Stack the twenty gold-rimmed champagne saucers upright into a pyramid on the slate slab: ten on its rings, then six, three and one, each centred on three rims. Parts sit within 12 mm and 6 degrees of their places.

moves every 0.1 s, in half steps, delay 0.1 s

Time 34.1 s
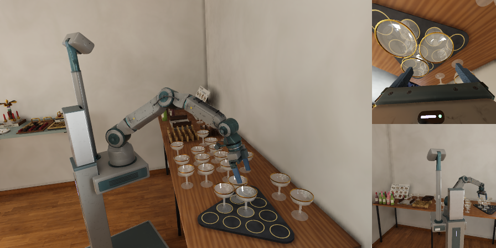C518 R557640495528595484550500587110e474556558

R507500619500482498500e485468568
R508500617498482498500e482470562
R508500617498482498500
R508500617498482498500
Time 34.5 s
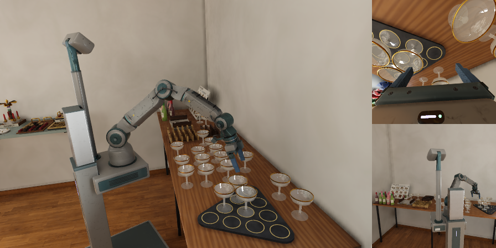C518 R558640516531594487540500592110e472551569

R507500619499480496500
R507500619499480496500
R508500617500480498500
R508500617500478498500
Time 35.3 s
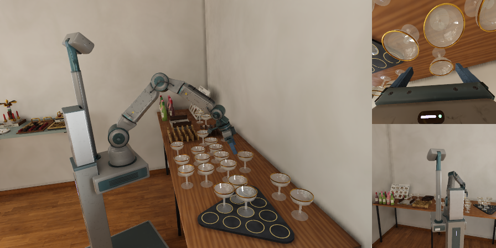C518 R561640569539592496509500600110e463544590

R507500619501478496500
R506500616501478496500
R506500616501478496500
R507500619501478496500
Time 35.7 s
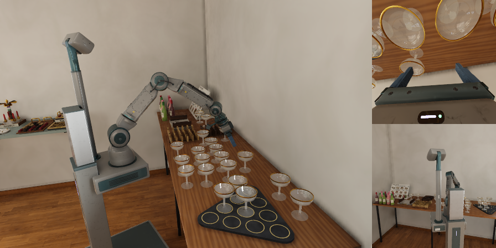C518 R563640593541591502493501600110e461545598

R507500619503480496500
R508500617503480496500
R506500616501478496500e499520544
R506500616501478496500
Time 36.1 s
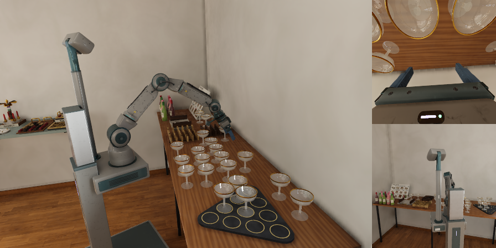C518 R564640618543590510478500598110e461548606

R505500618501480496500
R508500617503482496500
R506500616503482496500
R506500616503482496500
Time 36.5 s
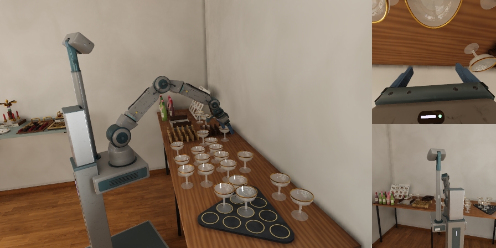C518 R566640643543589516464500593110e462554615

R506500616503484496500
R505500618503484496500
R506502616503484496500
R506502610502486498500
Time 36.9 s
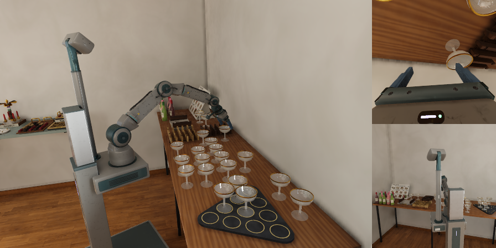C518 R567640668543587523453500588110e464565623

R505512592500490498500
R505522570500494498500
R502524541502496498500
R503518517
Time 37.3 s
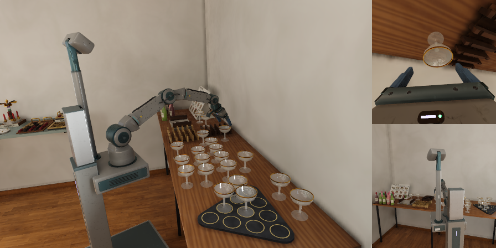C518 R568643684542587525448500585110e467575629

R501508504
hold
hold
hold
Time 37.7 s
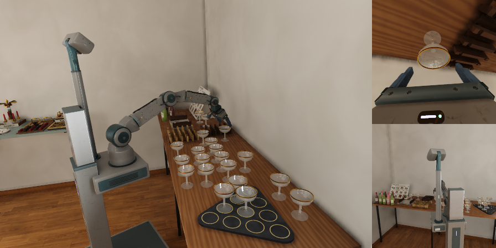C518 R568645687542587527447500585110e468578629

R502516502
R503534507
R501544506
R502540502
R500528500
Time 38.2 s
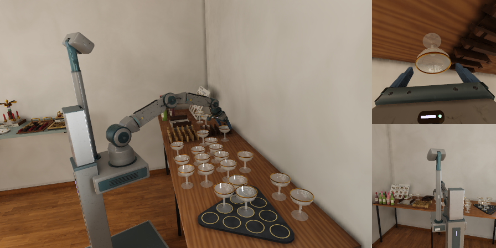C518 R568652688542587527447500585110e469582630

R500518500500500500473
hold
hold
R500498500
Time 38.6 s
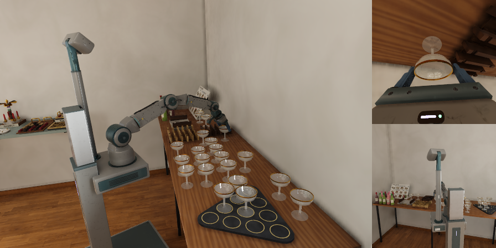C518 R568655688542587527447500585090e469583630

hold
hold
R500498500500500500490
hold
hold
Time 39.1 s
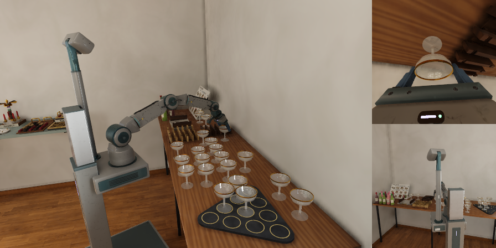C518 R568655688542587527447500585090e469583630

R499486496
R498472489500502500500
R497450471500506500500
R492438446500510500500
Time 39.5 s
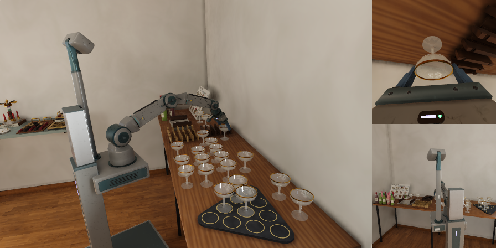C518 R568650685543587526449500586090e468578629

R488436409500516500500
R485444378498524500500e458402469
R484452364498528500500e457410467
R484456364500532502500e459424467
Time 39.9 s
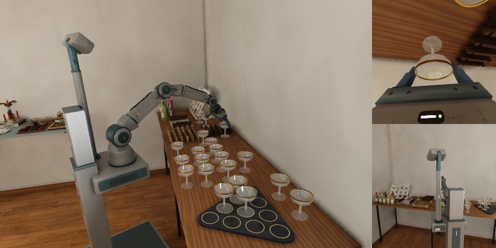C518 R565638662547586519462500593090e460558623

R484458362500534502500e461434467
R484456362498536500500e462442470
R482456361498538500500e464448472
R482456361500540500500e466456474
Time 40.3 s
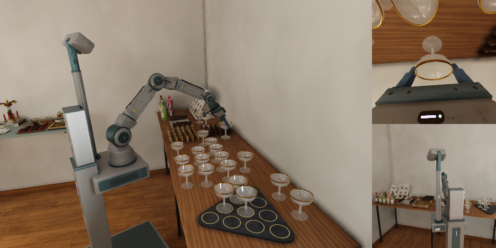C518 R561629633550586507487500599090e452545616

R484460360500542502500
R482464357498542502500
R482474357498544500500
R481486355498546500500
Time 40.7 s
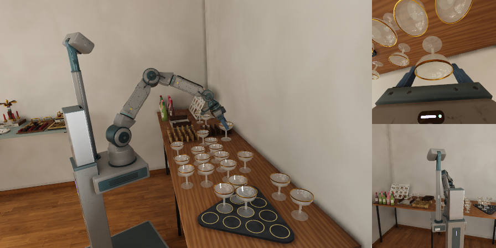C518 R558622604549587492517500598090e447539611

R481494353500548500500
R481496353500548502500
R481496353500548502500
R481496355498548500500
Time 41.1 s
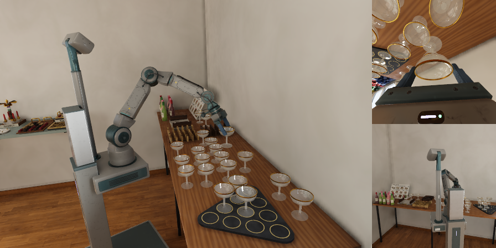C518 R554621577544587478546500589090e447538608

R479496355498546500500
R479496355498546500500
R479496355500546500500e544526481
R479496357500546500500e549530473
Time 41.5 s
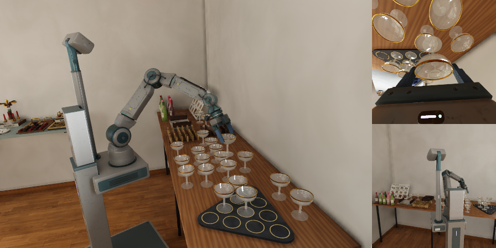C518 R549620547534587464573500568090e453540605

R479496357500544500500
R479496355498544500500
R479496355498542500500
R479496357500542500500
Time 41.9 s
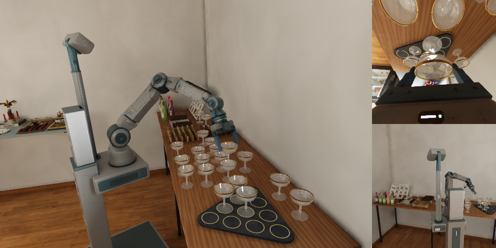C518 R544619513519587454593500538090e467549594

R477496356500540500500
R477496356500538500500
R478496359500534500500
R478496361500532500500
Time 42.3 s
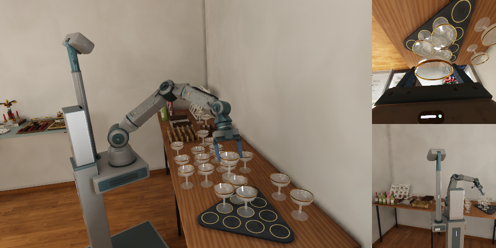C518 R540619487507587451599500514090e475555581

R479504367498528500500
R481516379498524500500
R486544411498518500500
R491572444500510498500
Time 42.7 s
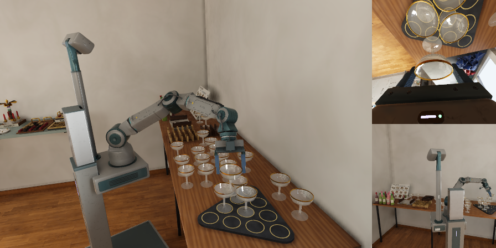C518 R536623458496587450600501493090e482569555

R496588475500504498500
R497584491e520542503
R498564498e515532506
R502536500e508518503
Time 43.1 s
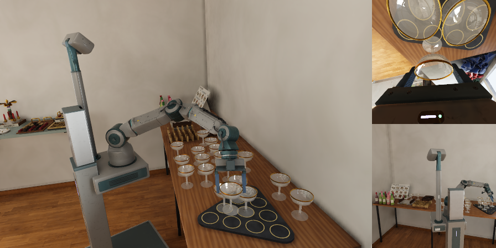C518 R535639454495587450600500491090e485577553

R500512500e502506500
Re500500502
R500500502
hold
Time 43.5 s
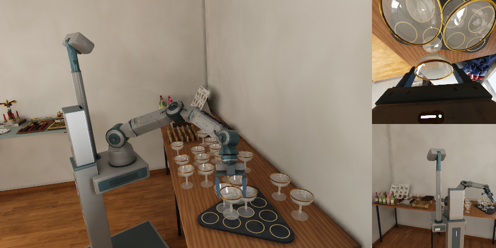C518 R535641454496587450600500491090e485578553

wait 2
R502506502498500500500
R503518505
R503530507498500502500
R501536504
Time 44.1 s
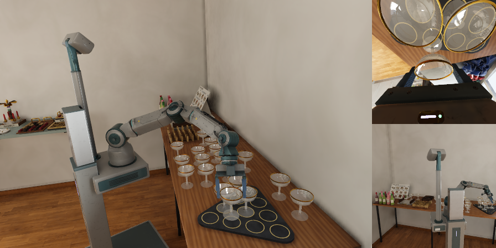C518 R535643455496586450600500491090e486579554

R500534502498500500500
R498528500
R500516500
R500508500
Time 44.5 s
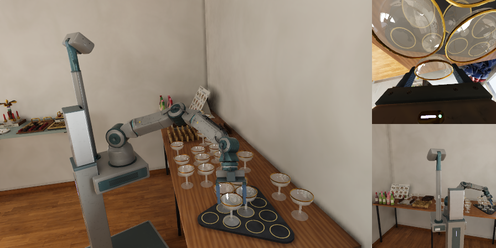C518 R536650455496586449600500491090e487582555

hold
hold
R498500500
hold
R500500500500500500510
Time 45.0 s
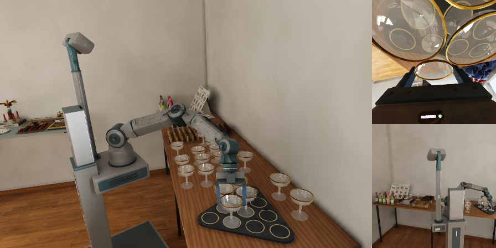C518 R536651455496586449600500491090e487583555

hold
R500498500
R500492500
R500484500500498500500
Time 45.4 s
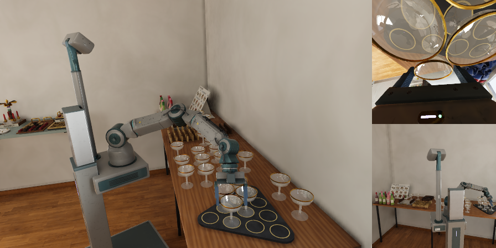C518 R536651455496586449600500491100e487583555

R504466501500494500500
R508452501502492500500
R514448500502492500500
R518458499500492500510
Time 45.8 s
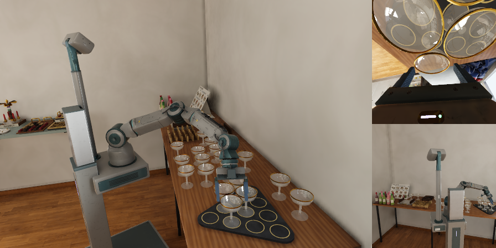C518 R536645455497586449600500494100e486579555

R518472499500494500500
R512484500
R506494499500498500500
hold
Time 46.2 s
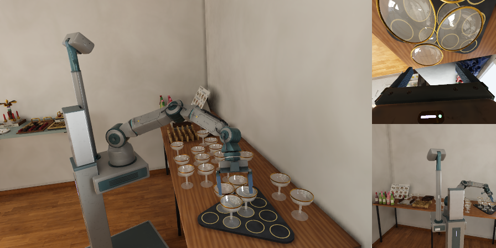C518 R540638455499586449600500499110e485577553

R500500500
hold
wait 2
B497500504
B487500515
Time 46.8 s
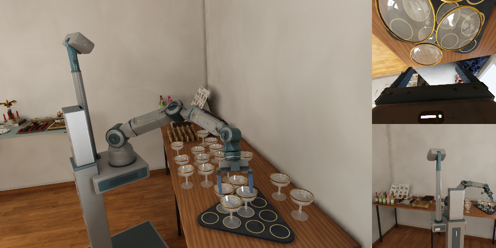C518 R540638455500586449600500499110e485577552

B472499532
R498498502 B458498549
B448497561
B441496567
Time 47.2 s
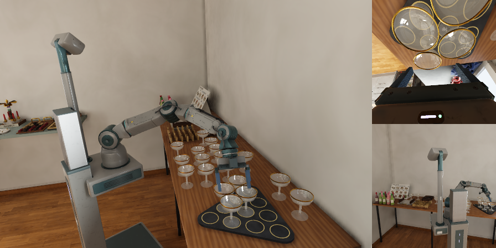C518 R540638467506586450599500512110e473577556

R500500500 B438496569
B438496568
B443497562
B452497554
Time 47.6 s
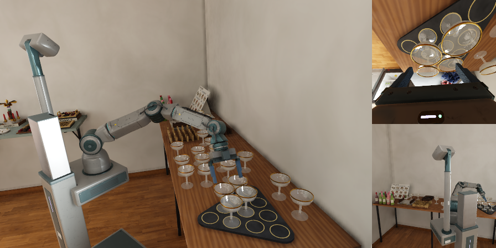C518 R536638484516586452595500531110e452577559

B464498540
R502500500 B478499524
hold
R501500496
